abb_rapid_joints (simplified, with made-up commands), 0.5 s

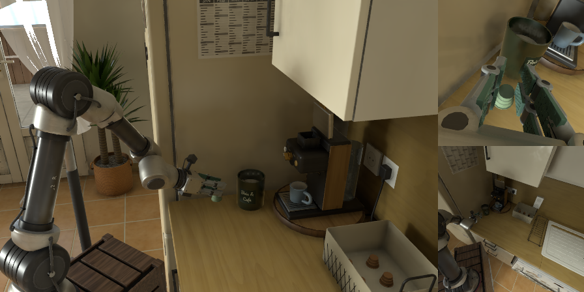R joints -88 16 127 44 -31 -28, 418 491 102, 38 80 -47, 90 -43 0, 25. Camera 1058 -450 817, -50 75 -44, 83 55 -1
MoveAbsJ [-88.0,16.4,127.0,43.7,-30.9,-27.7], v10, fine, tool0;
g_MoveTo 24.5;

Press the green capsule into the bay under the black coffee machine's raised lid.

MoveAbsJ [-81.9,6.8,117.3,82.6,-24.0,-68.6], v400, fine, tool0;
g_MoveTo 20.9;
